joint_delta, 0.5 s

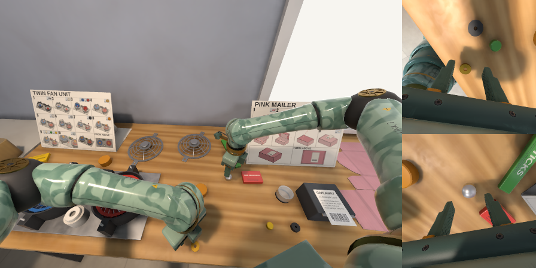R joints 96 52 -115 111 101 -78 46, 426 -259 875, 0 0 -100, 60 -80 0, 54. L joints 85 3 -110 115 98 -92 -10, 270 -31 867, 0 0 -100, 45 -89 0, 48. Torso joints 342. Base. Camera 143 -28 1384, 70 -25 -67, -34 -94 0

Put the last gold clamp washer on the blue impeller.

R500501500500500500500500 L479459481503478498504500 B500500500
